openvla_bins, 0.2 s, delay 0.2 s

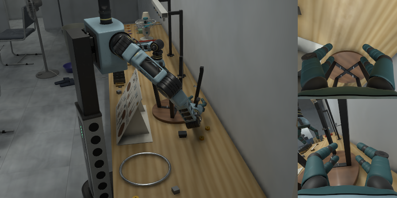R 270 13 1935, 20 -47 86, 96 26 -8, 44, tips 18 -30 131, 19 30 131, -19 29 131, -19 -30 131. L 63 -134 2184, 5 89 46, 89 -25 39, 70, tips 18 43 131, 19 -43 131, -19 -43 131, -19 43 131. Base. Camera 1025, -5 -89 -46

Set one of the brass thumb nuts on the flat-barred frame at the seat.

117 130 103 129 141 93 77 128 130 128 128 126 128 128 126 128 128 130 128 128 128 128 128 128 128 160 128 128 128 128 128 128 128 128 128 128 128 128 128 128 128
